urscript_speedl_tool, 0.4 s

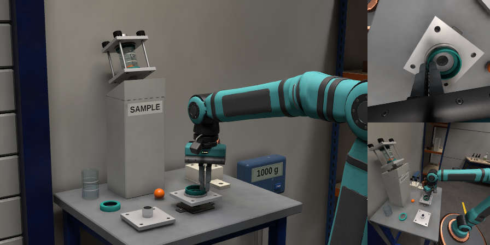R 63 464 1422, -1 100 1, -99 -1 13, 4. Camera 529, 0 19 98, 100 -1 0

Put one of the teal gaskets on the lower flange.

speedl(in_tool([0.001, 0.000, 0.007, 0.00, 0.00, 0.00]), a=5)
rq_move(254)
